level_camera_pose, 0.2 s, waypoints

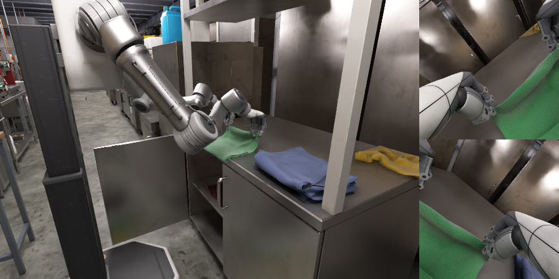R 211 337 1055, 18 98 12, 82 -21 53, 0, tips 17 40 135, 26 56 136, 9 56 137, -11 51 132. L 99 337 1255, 20 98 8, -91 21 -35, 0, tips 17 -40 135, 25 -55 136, 9 -56 136, -11 -51 132. Base. Camera 1280, -1 32 95, 100 2 0
R553584514518598512582479553000t500500500i500500500m500500500r500500500 L525584564520598508409521465000t500500500i500500500m500500500r500500500 B500500500

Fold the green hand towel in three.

R548582511526595517579469552000t505538481i494479490m495485492 L520582561529595512412531465000t505462482i495519491m496513493
